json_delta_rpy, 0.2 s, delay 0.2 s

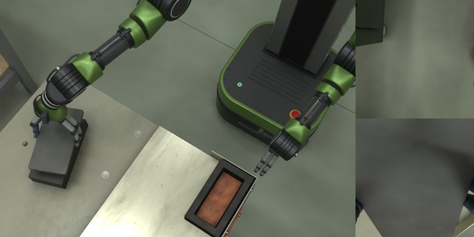R 855 -410 764, 31 15 -94, -41 91 1, 106, tips 0 -63 147, 12 60 147, -12 60 147. L 443 128 439, 15 -13 -98, -99 -3 -15, 126, tips 0 75 145, 12 -74 147, -12 -74 147. Camera 1055 152 1961, -33 -23 -91, -54 84 -1

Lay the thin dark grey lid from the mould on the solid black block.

{"right": {"position": {"x": -0.1, "y": -0.6, "z": -6.6}, "grip": 0.72}, "left": {"position": {"x": 0.6, "y": -0.1, "z": -6.7}}}
